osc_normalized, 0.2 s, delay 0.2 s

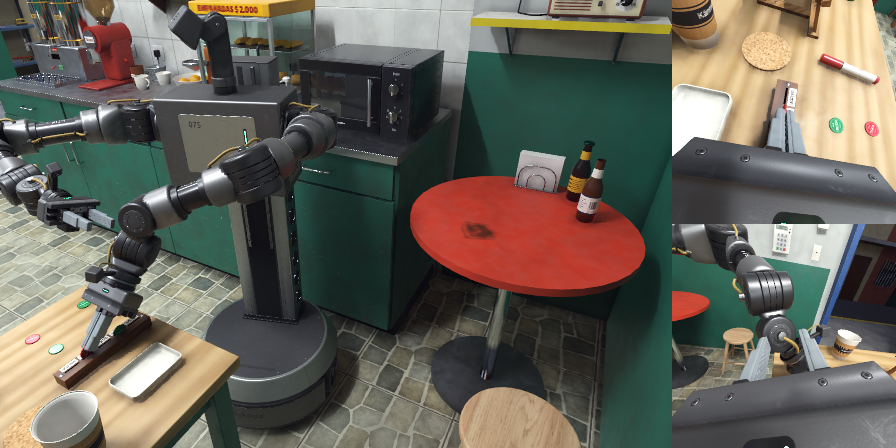R 508 -119 1023, 34 94 -8, 88 -29 37, 41. L 670 -78 845, 70 -24 -67, -32 -95 1, 1. Base. Camera 1211 534 1492, -84 -17 -51, -19 98 -2

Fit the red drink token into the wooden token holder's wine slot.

[0.000, 0.000, 0.000, 0.000, 0.000, 0.000, 0.25, -0.002, -0.004, -0.015, 0.000, 0.000, 0.000, 1.00, 0.000, 0.000, 0.000]
